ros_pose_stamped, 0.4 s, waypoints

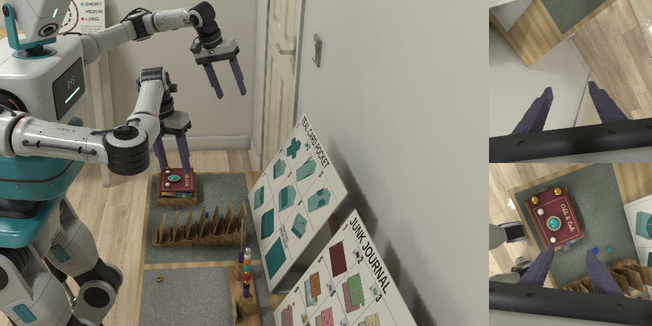R 389 49 132, 14 11 -98, 93 -35 10, 61. L 512 365 229, 33 9 -94, -91 27 -30, 70. Base. Camera 649 -1257 865, -5 88 -48, 100 7 2
right_pose: {position: {x: 0.3887, y: 0.0491, z: 0.1319}, orientation: {x: -0.816, y: -0.571, z: -0.092, w: 0.005}}
right_gripper: {position: 0.0608}
left_pose: {position: {x: 0.5119, y: 0.3645, z: 0.2291}, orientation: {x: -0.598, y: 0.782, z: -0.066, w: 0.162}}
left_gripper: {position: 0.0697}
base: {forward: 0.0000, left: 0.0000, turn_left: 0.000}

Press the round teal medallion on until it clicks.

right_pose: {position: {x: 0.4104, y: -0.0375, z: 0.1774}, orientation: {x: -0.920, y: -0.363, z: -0.148, w: 0.012}}
right_gripper: {position: 0.0702}
left_pose: {position: {x: 0.5116, y: 0.3644, z: 0.2291}, orientation: {x: -0.599, y: 0.782, z: -0.066, w: 0.163}}
